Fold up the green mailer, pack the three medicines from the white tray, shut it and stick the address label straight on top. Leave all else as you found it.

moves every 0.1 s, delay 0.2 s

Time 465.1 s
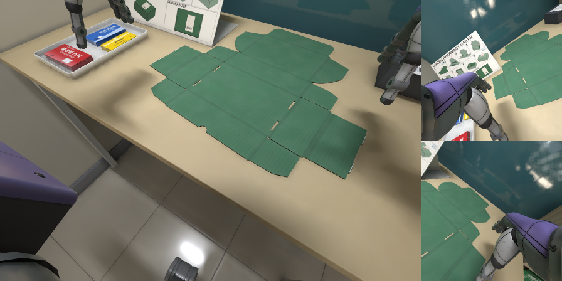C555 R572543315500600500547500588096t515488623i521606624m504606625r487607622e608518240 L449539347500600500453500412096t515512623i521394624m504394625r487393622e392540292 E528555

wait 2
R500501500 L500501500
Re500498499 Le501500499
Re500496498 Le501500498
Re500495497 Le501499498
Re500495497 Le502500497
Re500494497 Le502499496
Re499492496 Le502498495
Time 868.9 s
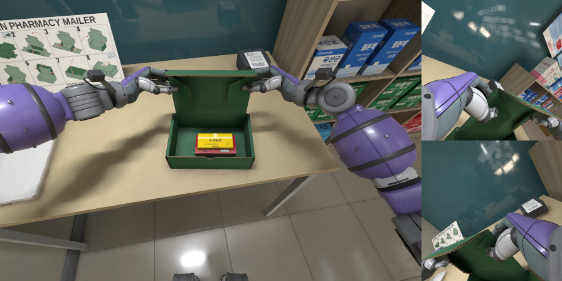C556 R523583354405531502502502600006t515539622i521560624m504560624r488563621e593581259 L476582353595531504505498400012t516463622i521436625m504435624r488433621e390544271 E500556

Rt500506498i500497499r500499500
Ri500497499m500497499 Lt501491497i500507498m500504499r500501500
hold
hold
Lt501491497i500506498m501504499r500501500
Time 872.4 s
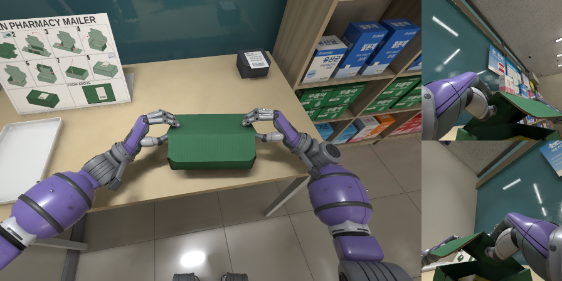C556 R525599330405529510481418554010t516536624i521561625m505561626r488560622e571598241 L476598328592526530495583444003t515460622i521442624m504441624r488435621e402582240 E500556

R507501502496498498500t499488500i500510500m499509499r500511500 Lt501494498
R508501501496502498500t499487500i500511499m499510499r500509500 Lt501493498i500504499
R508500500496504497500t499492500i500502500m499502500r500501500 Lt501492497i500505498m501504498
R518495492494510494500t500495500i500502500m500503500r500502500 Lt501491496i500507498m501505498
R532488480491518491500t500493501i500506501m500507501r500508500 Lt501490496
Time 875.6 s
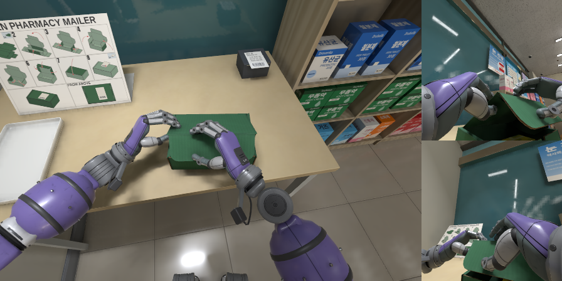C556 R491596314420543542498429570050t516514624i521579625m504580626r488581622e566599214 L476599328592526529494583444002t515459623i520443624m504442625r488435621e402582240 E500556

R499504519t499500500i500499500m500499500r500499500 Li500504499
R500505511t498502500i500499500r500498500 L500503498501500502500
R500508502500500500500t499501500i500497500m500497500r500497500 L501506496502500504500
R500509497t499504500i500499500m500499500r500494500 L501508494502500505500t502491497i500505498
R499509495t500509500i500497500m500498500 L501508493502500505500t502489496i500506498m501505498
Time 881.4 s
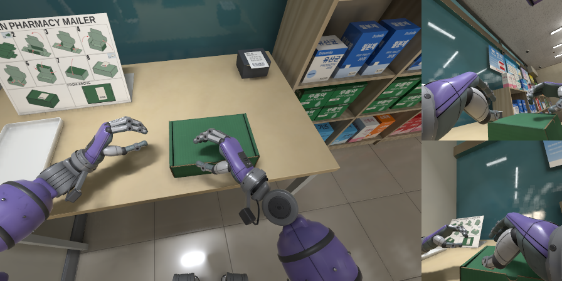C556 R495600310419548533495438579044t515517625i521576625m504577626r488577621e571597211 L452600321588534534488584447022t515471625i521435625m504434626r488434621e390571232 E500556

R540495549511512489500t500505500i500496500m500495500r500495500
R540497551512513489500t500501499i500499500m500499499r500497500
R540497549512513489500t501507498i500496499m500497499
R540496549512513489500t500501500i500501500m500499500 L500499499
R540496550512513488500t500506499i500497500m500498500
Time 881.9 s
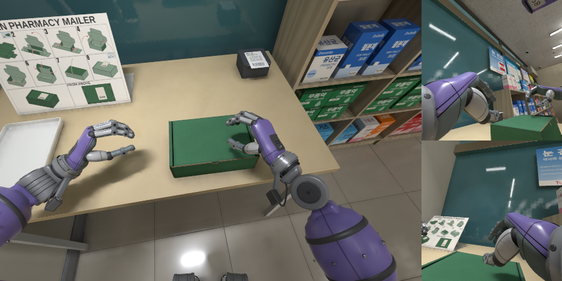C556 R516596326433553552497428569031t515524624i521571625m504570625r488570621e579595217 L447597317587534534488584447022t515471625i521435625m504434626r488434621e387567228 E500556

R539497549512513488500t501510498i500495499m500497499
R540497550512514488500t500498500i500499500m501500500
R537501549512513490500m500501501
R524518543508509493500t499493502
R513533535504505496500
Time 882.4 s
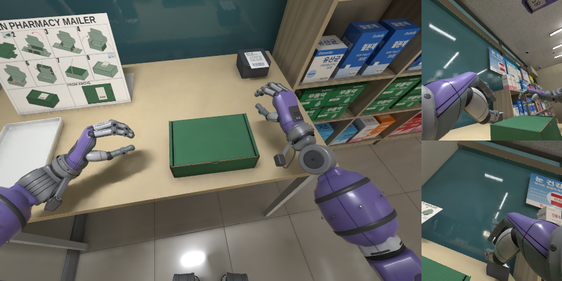C556 R538593353459550576495415553019t516532623i521566624m504567624r488569621e587592236 L447597317587534534488584447022t515471625i521435625m504434626r488434621e387567228 E500556

R504527519501502498500
R501511507
R499502500
hold
hold
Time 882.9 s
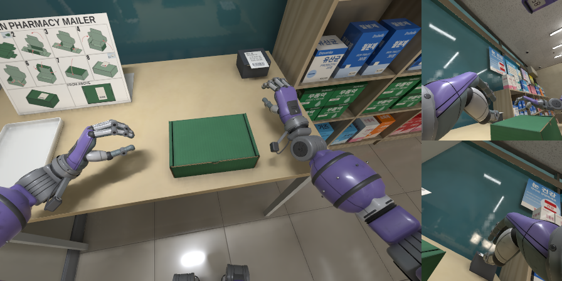C556 R545602368469546583493411546028t515525625i521569625m504569626r488569621e591586251 L447597317587535534488584447022t515471625i521435625m504434626r488434621e387566228 E500556

hold
B504499500
B515497500
B531493501
B545489501
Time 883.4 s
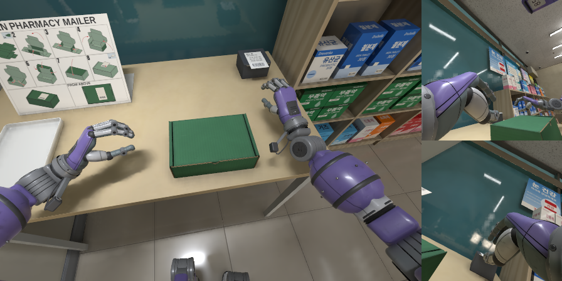C556 R545603368469546583493412546028t515525625i521569625m504569626r488569621e591586251 L447597317588534534488584447022t515471625i521435625m504434626r488434621e387567229 E500556

B553487501
B555487501
B550489501
B539491500
B522495500
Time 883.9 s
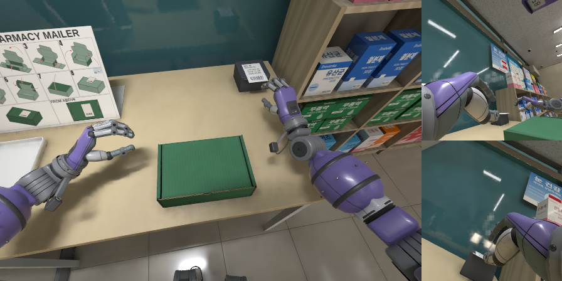C556 R545603368469546583493412546028t515525625i521569625m504569626r488569621e590586248 L447597317587535534488584447022t515471625i521435625m504434626r488434621e386567225 E500556

hold
hold
hold
hold
hold
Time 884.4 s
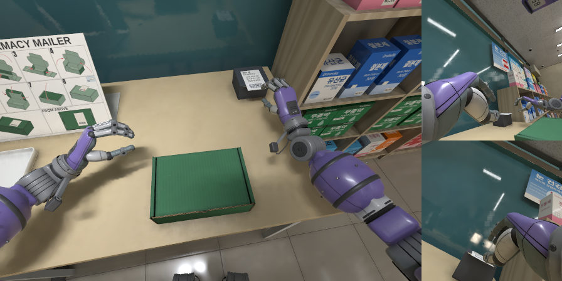C556 R545603368469546583493412546028t515525625i521569625m504569626r488569621e591586252 L447597317588534534488584447022t515471625i521435625m504434626r488434621e387567229 E500556

hold
hold
hold
hold
E498499
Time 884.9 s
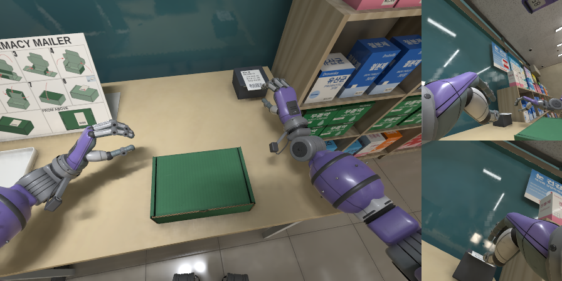C556 R545603368469546583493412546028t515525625i521569625m504569626r488569621e591586251 L447597317588534534488584447022t515471625i521435625m504434626r488434621e387567229 E500556

E484486
E460466
E438447
E434444
E451459
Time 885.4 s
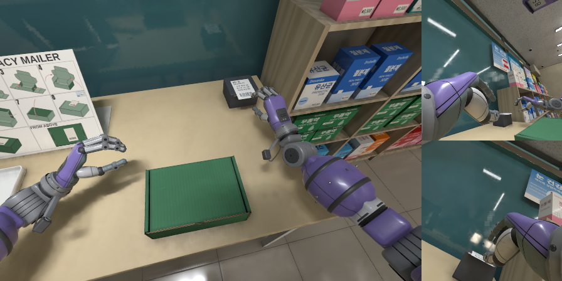C552 R533604370462546580489412545028t515525625i521569625m504569626r488569621e589588257 L440598311584534541492584446022t515471625i521435625m504434626r488434621e388568217 E495552

hold
hold
hold
hold
hold
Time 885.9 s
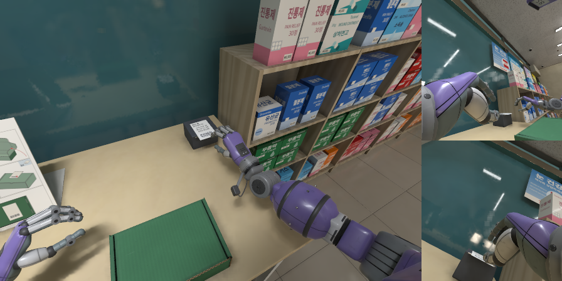C542 R504608371446546571480412542028t515525625i521569625m504569626r488569621e582591272 L425602294574534558503584446022t515471625i521435625m504434626r488434621e393571192 E483542

hold
R497508510
R494517519500499500500
R492521525
R492520524t500502500i500499501m500498500r500498500
R491513522t500504499i500500501r500497500
R491506520t501509498i500497499m500497499
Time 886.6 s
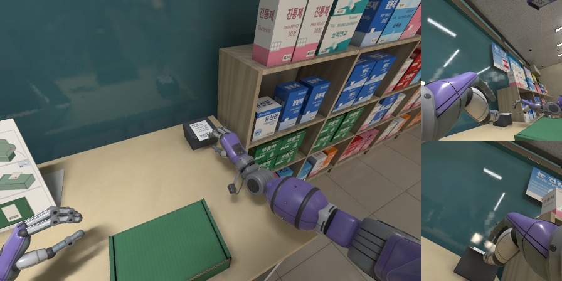C542 R502613377446546570479411542028t515525625i521569625m504569626r488569621e577589280 L425602294574534558503584446022t515471625i521435625m504434626r488434621e393571192 E483542

R491503519t500501500i500498500m500499500
R491503518t500500501i500496500m500497500r500498500
R494502511t499501501i500496500m500495500r500496500
Rt500503500i500494500m500495500r500496500
Rt500505500i500495500m500495500r500495500
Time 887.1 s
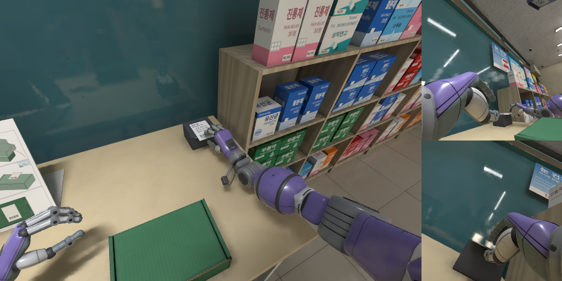C542 R497617388446546570479411542021t515530624i521566626m504565625r488566621e566586289 L425602294574534558503584446022t515471625i521435625m504434626r488434621e393571192 E483542

Rt500504500i500495500m500495500r500496500
Rt500504500i500494500m500495500r500495500
Rt500505500i500495500m500495500r500495500
Ri500494500m500495500r500495500
Rt500505500i500495500m500495500r500495500
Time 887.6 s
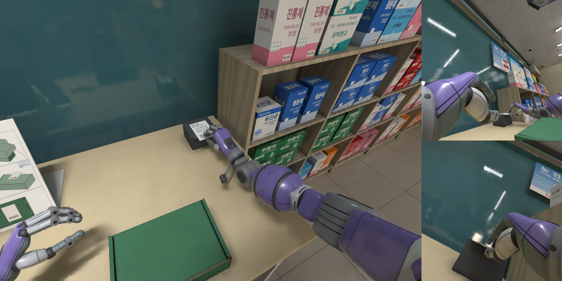C542 R497617388446546570479412542007t515535624i521558626m504557625r488559621e565586290 L425602294574534558503584446022t515471625i521435625m504434626r488434621e393571192 E483542

Rt500502499i500498499m500498499r500494500
Rt501508497i500497498m500498498r500494500
R500501501t501514495i499495497m501496497r500498499
Rt501516495i499494498r500497498
Rr501496498
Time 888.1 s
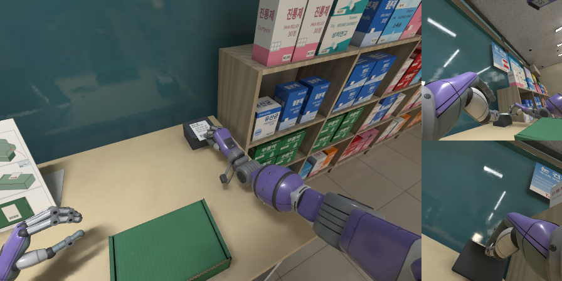C542 R497617388446546570479411542000t515537625i521552625m504554626r487552622e565586290 L425602294574534558503584446022t515471625i521435625m504434626r488434621e393571192 E483542

Ri500494498m500495498r501496498
Rt501513495
hold
hold
R500500501
R499493501
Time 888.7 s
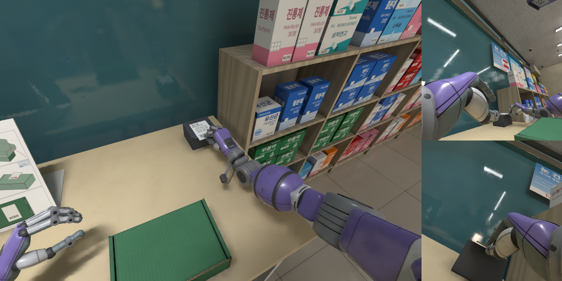C542 R497617389446546571479411541000t515539624i521551625m504553625r487552622e565586290 L425602294574534558503584446022t515471625i521435625m504434626r488434621e393571192 E483542

R499485502
R499479502
R500477501
R500478499r500501500
R501477498
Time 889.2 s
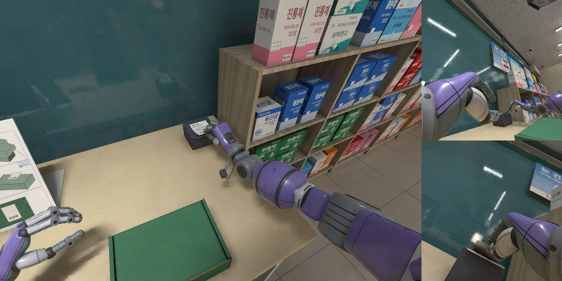C542 R497611389446546570479412542000t515541624i521551625m504552625r488549620e568585289 L425602294574534558503584446022t515471625i521435625m504434626r488434621e393571192 E483542

R503475494500499500500
R505471490
R507471487
R506472487
R503483492
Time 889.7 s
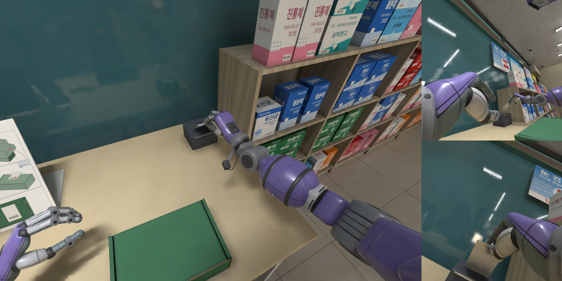C542 R498597386445546570479412542000t515541624i521552625m504552625r488551620e573586286 L425602294574534558503584446022t515471625i521435625m504434626r488434621e393571192 E483542

R501493497
hold
hold
hold
Re503496503
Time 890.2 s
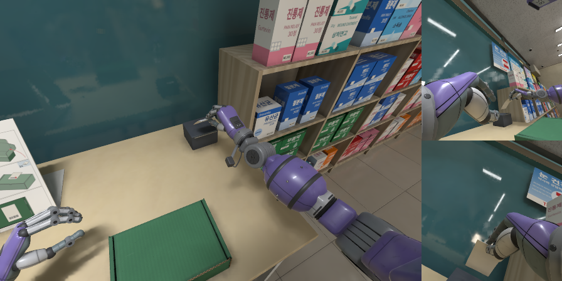C542 R499591383445546570479412542000t515541624i521552625m504552625r488551620e575589280 L425602294574534558503584446022t515471625i521435625m504434626r488434621e393571192 E483542

Re507493505
Re509490507
Re510489509
R499499500e511487510
R491500486e507498499 L497502501498503507500
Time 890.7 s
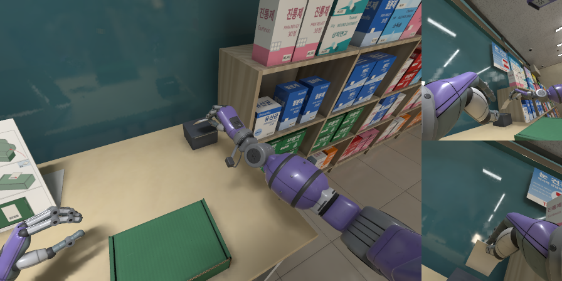C542 R499591383445546570479412542000t515541624i521552625m504552625r488551620e577587282 L425602294574534558503584446022t515471625i521435625m504434626r488434621e393571192 E483542

R480498467499501500500e501511484 L493504503495506517500
R471498452e500515478 L490506505494509525500
R468497447499501499500e503509484 L489507505493510528500
R468499446498500498500e502506490 L489507506492510528500
R468499447498500499500e497508491 L490507506492510528500
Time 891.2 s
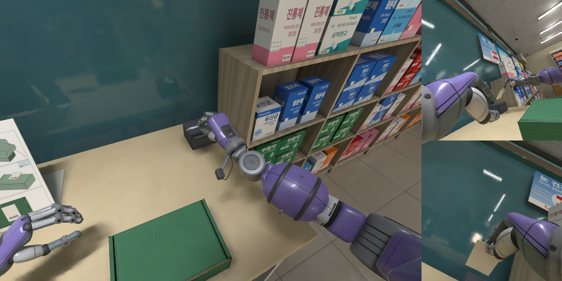C542 R493591372446547570480412543000t515541624i521552625m504552625r488551620e580588279 L423604295569552550483579442022t515471625i521435625m504434626r488434621e388565195 E483542

R467498446498500499500 L491507505493510528500
R467497446499501499500 L490508505493510528500
R468498446499501499500 L491509505492510528500
R467499446 L491509505492511529500
R468498447499500500500 L493507504494508523500
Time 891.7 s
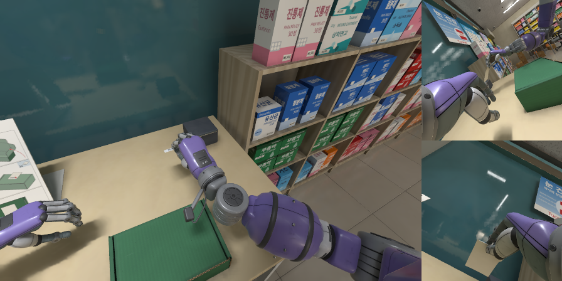C542 R475589341448550569478414546000t515541624i521552625m504552625r488551620e578592274 L416610297538588528435547440022t515471625i521435625m504434626r488434621e382553203 E483542

R468497447498501499500
R474498457
R487499479 L499500499500501500500
R497500495
hold
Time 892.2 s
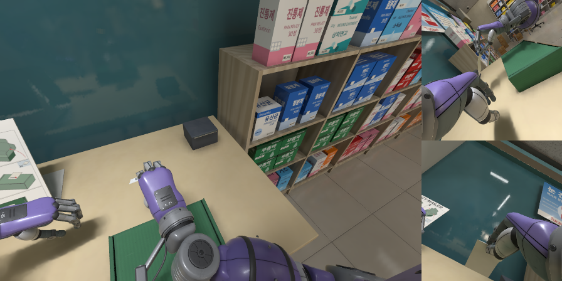C542 R460589316450552569478415548000t515541624i521552625m504552625r488551620e564602264 L413613298516597519420524444022t515471625i521435625m504434626r488434621e381550208 E483542

hold
L500500500
B499500500
B491498500
B476495500
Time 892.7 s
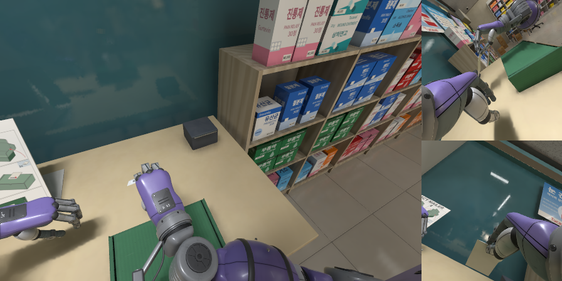C542 R460588316450552569478415548000t515541624i521552625m504552625r488551620e563602263 L413613298516597519420524445022t515471625i521435625m504434626r488434621e381550208 E483542

B460492500
B449489500
B445488500
B450489500
B459492500
